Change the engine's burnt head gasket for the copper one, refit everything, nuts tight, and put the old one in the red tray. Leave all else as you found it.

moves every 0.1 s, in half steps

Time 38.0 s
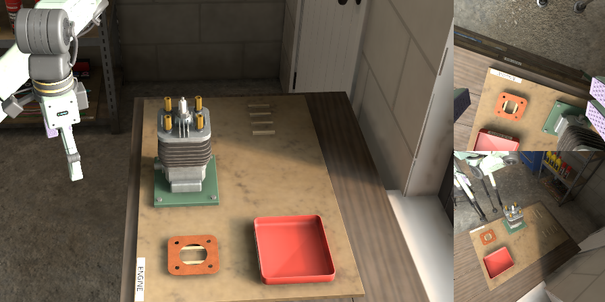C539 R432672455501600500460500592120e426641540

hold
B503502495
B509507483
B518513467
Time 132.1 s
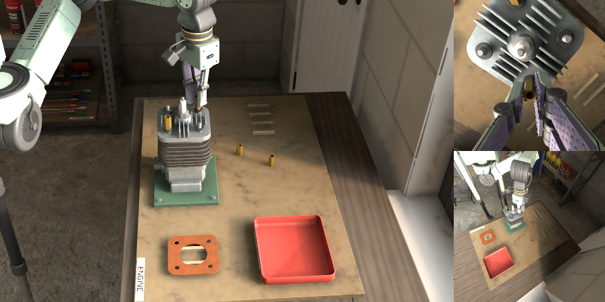C539 R488689527501600500427501569012e416649579

R498498502500384502500e500498498
R498498500500386502500e502500498
R498498500500386502500e500496498
R498498500500384502500e502500500
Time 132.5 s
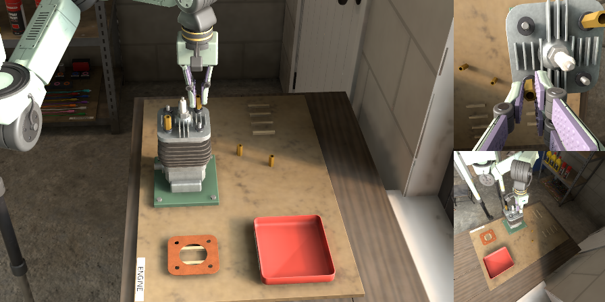C539 R488689527500600500401500489012e416649578

R498498500500384502500e502500500
R498498500500386502500e500498500
R498498500500386502500e502502500
R498498498500386502500e498496498
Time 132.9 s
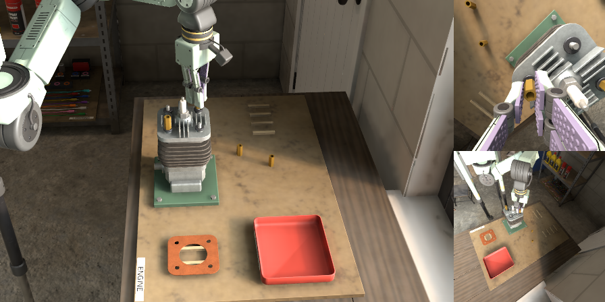C539 R488689527500600500444500417012e416649578

R498498498500388502500e496490496
R498498498500386500500e502500500
R500498498500386500500e504504502
R500498498500388502500e500498498
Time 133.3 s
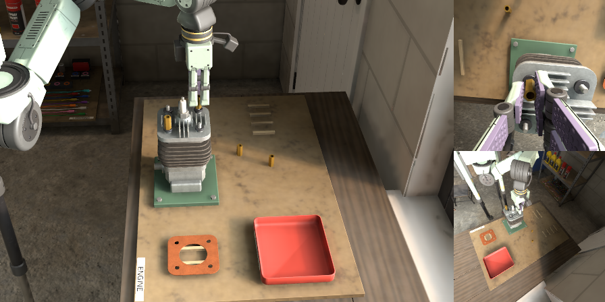C539 R487689527500600500527500404012e416649578

R500498498500386500500e500500500
R500498498500386500500e502504502
R500498498498386500500e500498500
R500498498498384500500e500500500
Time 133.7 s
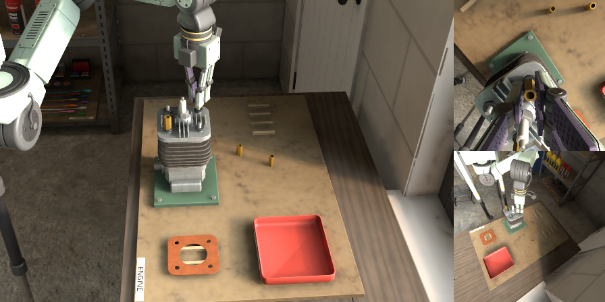C539 R487689527500600500591500458012e415648578

R502498498500386500500e504504500
R502498500500386500500e496492496
R502498500498386500500e490482492
R502498500500394500500e492484494
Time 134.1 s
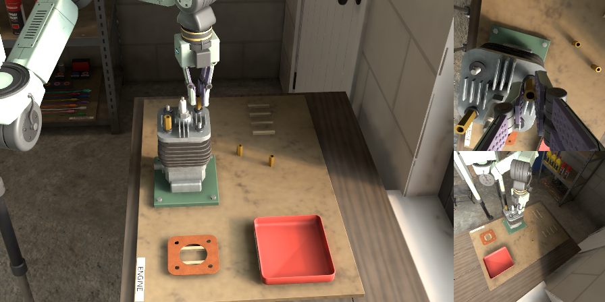C539 R487689527500600500595500532012e414647578

R502498500500434500500
R502498500500476500500
R502498500500496500500
hold
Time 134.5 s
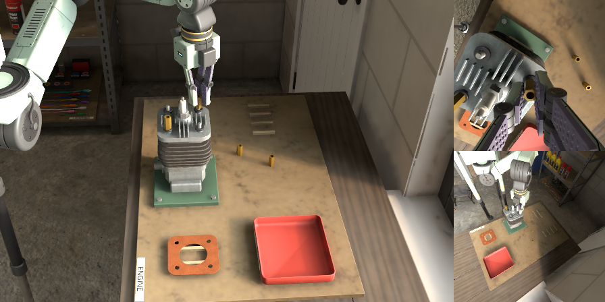C539 R487689527500600500581500559012e414645577

R502498502500502500510
R500498502500506500507
R500498500500516500500
R500500500500554500500
